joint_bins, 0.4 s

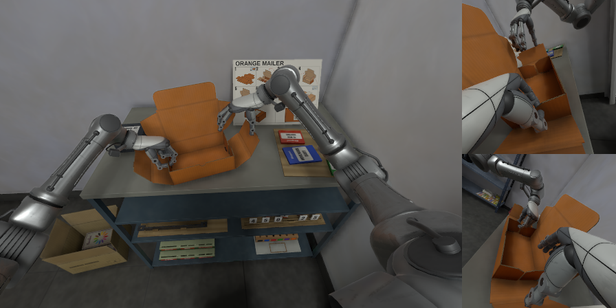R joints 39 42 -11 106 78 -85 -19, 657 -228 992, 7 14 -99, 45 88 16, 97, tips 9 -5 134, 25 109 136, 7 108 136, -12 108 131. L joints 52 27 -33 80 90 -76 -33, 669 29 885, -20 -23 -95, -19 96 -20, 0, tips 18 -43 122, 20 -57 124, 7 -48 68, -11 -47 59. Torso joints 706. Base. Head -19 44. Camera 131 -27 1409, 68 -23 -69, -32 -95 0

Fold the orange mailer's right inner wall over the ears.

112 134 145 134 130 140 127 163 130 138 128 128 117 128 128 118 128 128 117 128 128 128 128 128 128 128 128 0 128 128 128 128 128 128 128 128 128 128 128 128 128 128 128 128 128 128
